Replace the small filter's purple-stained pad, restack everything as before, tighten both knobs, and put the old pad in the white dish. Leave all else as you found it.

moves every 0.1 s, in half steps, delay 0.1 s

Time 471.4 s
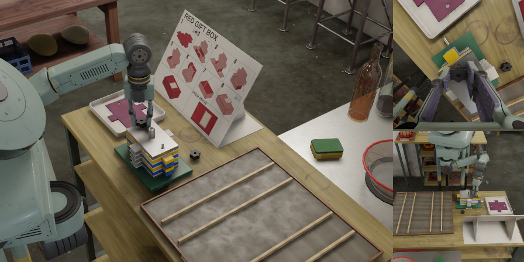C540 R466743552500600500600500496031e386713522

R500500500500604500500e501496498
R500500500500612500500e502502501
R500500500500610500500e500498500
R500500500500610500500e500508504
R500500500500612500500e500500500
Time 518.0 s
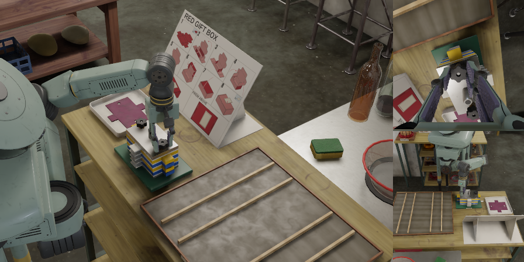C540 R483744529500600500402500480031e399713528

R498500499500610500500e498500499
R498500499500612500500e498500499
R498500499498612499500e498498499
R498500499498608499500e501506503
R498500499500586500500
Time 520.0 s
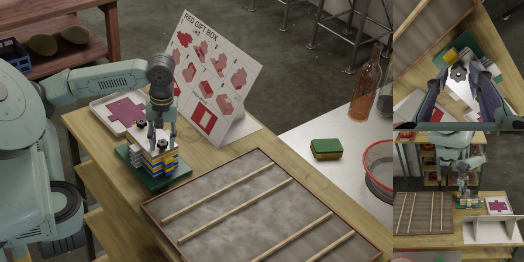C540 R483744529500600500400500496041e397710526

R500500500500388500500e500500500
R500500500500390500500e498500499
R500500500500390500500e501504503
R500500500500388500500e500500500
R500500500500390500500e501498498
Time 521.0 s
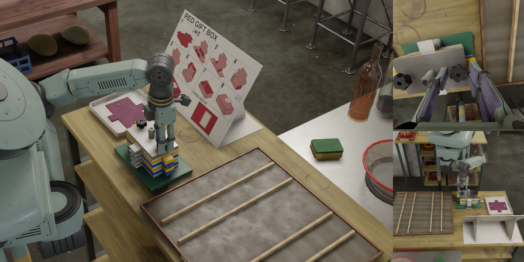C540 R483744529500600500553500415041e397710526

R500500500500394500500e502502501
R500500500500416500500e499496497
R500500500500442500477e500500500
R500500500500466500500
R500500500500484500500
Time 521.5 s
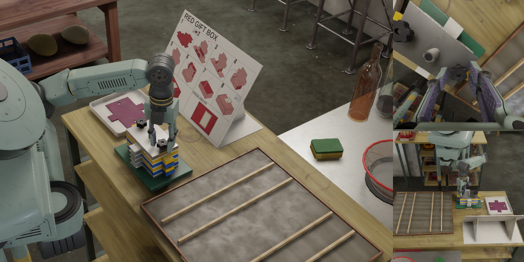C540 R483744529500600500597500476040e397710526

hold
hold
hold
hold
R500500500500534500500
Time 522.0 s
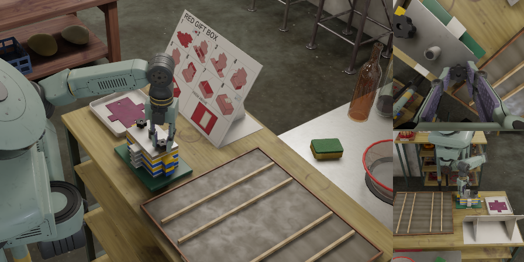C540 R483744529500600500598500480031e397710526

R500500500500570500500
R500500500500592500500e506516510
R498500499500604500500e497494496
R498500499500610500500e500500500
R498500499500610500500e501506503
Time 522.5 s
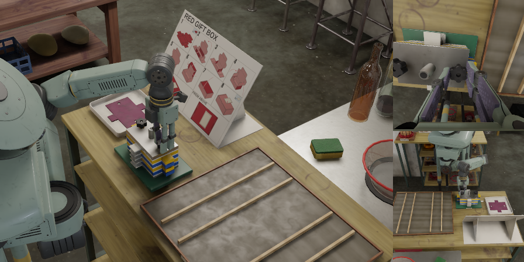C540 R483744529500600500558500419030e398713528

R500500500500610500500e500500500
R500500500500610500500e500500500
R500500500500590500500e496490494
R498500499500570500500
R498500499500566500500e504510506
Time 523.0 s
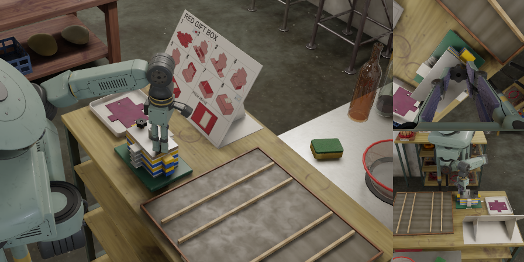C540 R483744529500600500471500404030e398713527

R498500499500568500500e500498500
R500500500500570500500e502500501
R500500500500572500500e500500500
R500500500500570500500e500500500
R500500500500570500500e503506504
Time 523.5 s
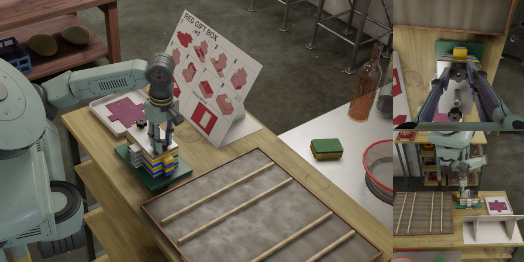C540 R483744529500600500420500440030e398713528

R500500500500572500500e500500500
R500500500500572500500e502502501
R500500500500572500500e500500500
R500500500500566500500e499496497
R498500499500542500500
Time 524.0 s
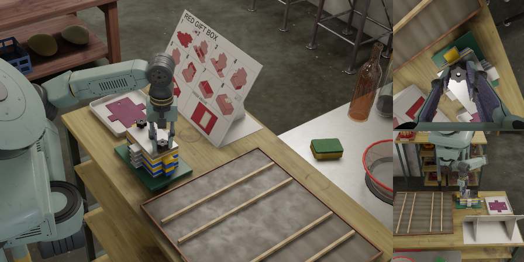C540 R483744529500600500400500500030e398713528

hold
R500500500500506500500
hold
R500500500500502500514
hold
hold
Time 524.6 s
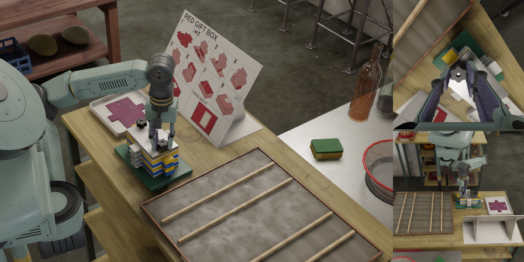C540 R483744529500600500401500512031e398713528

R500500500500502500500
R500500500
hold
hold
hold
R500484500
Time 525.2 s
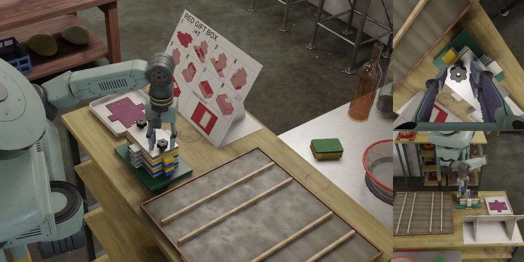C540 R483744529500600500401500513045e398714528

R500466496
R499448479
R497436456500500500540e522484500
R497444429500500500540e525490503
R496464418499500502540e523492503
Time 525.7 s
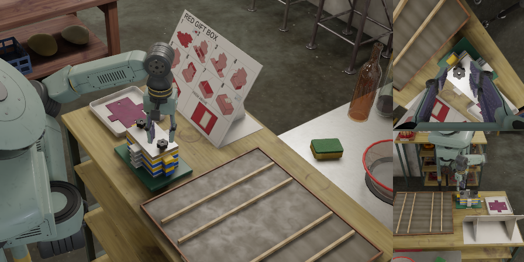C540 R483732522501600500401501513046e401710527

R495476428499500502540e522498504
R497488456500500500540e515502505
R499496479500500500537
hold
R500500500
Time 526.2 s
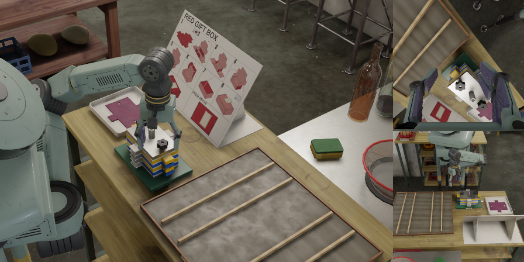C540 R482727509500600501401500513085e405709528

hold
hold
hold
hold
hold
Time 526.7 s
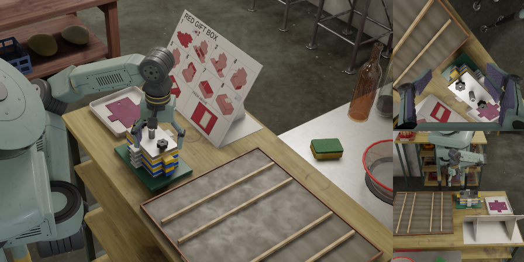C540 R482727509500600500401500513100e405709528

hold
hold
hold
hold
hold
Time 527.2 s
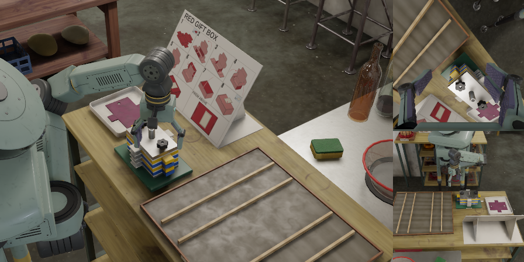C540 R482727509500600500401500513100e405709528

done
